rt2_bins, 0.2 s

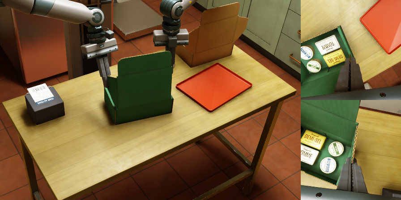R 600 -138 150, 44 6 -90, 18 -98 3, 2. L 630 111 175, 13 -1 -99, 29 96 3, 2. Base. Camera 1762 -540 1148, -67 34 -66, 41 91 6

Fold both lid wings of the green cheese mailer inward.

0 125 136 125 132 121 102 252 125 123 126 123 122 153 253 128 128 128
